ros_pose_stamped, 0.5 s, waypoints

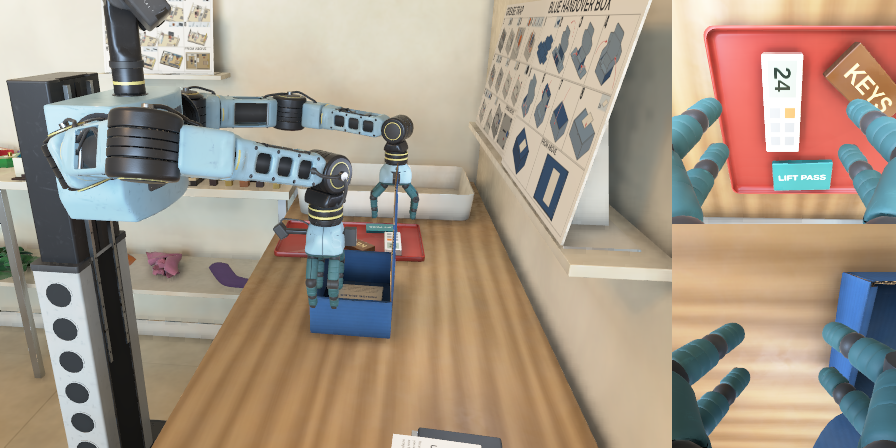R 480 -201 137, 1 0 -100, 0 100 0, 52, tips 19 -34 131, 19 34 131, -19 34 131, -19 -34 131. L 592 317 114, 0 0 -100, -100 -3 0, 84, tips 18 50 131, 19 -50 131, -19 -50 131, -19 50 131. Base. Camera 598 -1072 592, -11 93 -35, 99 12 1
right_pose: {position: {x: 0.4804, y: -0.2011, z: 0.1370}, orientation: {x: 0.001, y: 1.000, z: 0.001, w: 0.003}}
right_gripper: {position: 0.0518}
right_thumb: {thumb_x: 0.0185, thumb_y: -0.0342, thumb_z: 0.1311}
right_index: {index_x: 0.0186, index_y: 0.0338, index_z: 0.1309}
right_middle: {middle_x: -0.0186, middle_y: 0.0341, middle_z: 0.1308}
right_ring: {ring_x: -0.0186, ring_y: -0.0340, ring_z: 0.1310}
left_pose: {position: {x: 0.5917, y: 0.3166, z: 0.1144}, orientation: {x: 0.718, y: -0.696, z: 0.000, w: 0.001}}
left_gripper: {position: 0.0837}
left_thumb: {thumb_x: 0.0185, thumb_y: 0.0500, thumb_z: 0.1311}
left_index: {index_x: 0.0186, index_y: -0.0498, index_z: 0.1311}
left_middle: {middle_x: -0.0186, middle_y: -0.0499, middle_z: 0.1312}
left_ring: {ring_x: -0.0186, ring_y: 0.0497, ring_z: 0.1311}
base: {forward: 0.0000, left: 0.0000, turn_left: 0.000}

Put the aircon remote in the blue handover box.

right_pose: {position: {x: 0.4806, y: -0.2010, z: 0.1369}, orientation: {x: 0.001, y: 1.000, z: 0.001, w: 0.003}}
right_gripper: {position: 0.0515}
right_thumb: {thumb_x: 0.0185, thumb_y: -0.0344, thumb_z: 0.1312}
right_index: {index_x: 0.0186, index_y: 0.0335, index_z: 0.1313}
right_middle: {middle_x: -0.0186, middle_y: 0.0350, middle_z: 0.1311}
right_ring: {ring_x: -0.0186, ring_y: -0.0344, ring_z: 0.1310}
left_pose: {position: {x: 0.5913, y: 0.3276, z: 0.0820}, orientation: {x: 0.718, y: -0.696, z: 0.000, w: 0.001}}
left_gripper: {position: 0.0595}
left_thumb: {thumb_x: 0.0184, thumb_y: 0.0380, thumb_z: 0.1311}
left_index: {index_x: 0.0186, index_y: -0.0378, index_z: 0.1311}
left_middle: {middle_x: -0.0186, middle_y: -0.0379, middle_z: 0.1312}
left_ring: {ring_x: -0.0186, ring_y: 0.0377, ring_z: 0.1311}
